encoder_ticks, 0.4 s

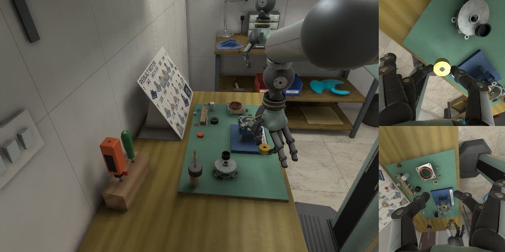R joints 126 57 -125 130 -66 15 -17, 420 -233 1080, 1 18 -98, -100 5 0, 48, tips 0 -34 145, 23 100 132, 0 32 146, -23 100 132. L joints 100 37 -115 128 -70 -5 -47, 390 162 965, 0 0 -100, 71 -71 0, 32, tips 0 26 145, 23 -91 138, 0 -23 147, -23 -91 138. Torso joints 823. Base. Camera 489 771 1459, 19 -79 -58, -98 -20 -4
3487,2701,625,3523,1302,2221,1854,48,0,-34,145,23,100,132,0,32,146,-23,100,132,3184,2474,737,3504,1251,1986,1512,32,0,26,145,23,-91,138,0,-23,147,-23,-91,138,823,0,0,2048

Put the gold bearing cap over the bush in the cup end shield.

3488,2703,625,3524,1302,2222,1854,48,0,-34,145,23,104,128,0,32,147,-23,104,128,3229,2277,772,3395,1266,2086,1609,17,0,22,144,23,-92,138,0,-17,146,-23,-91,138,823,0,0,2048
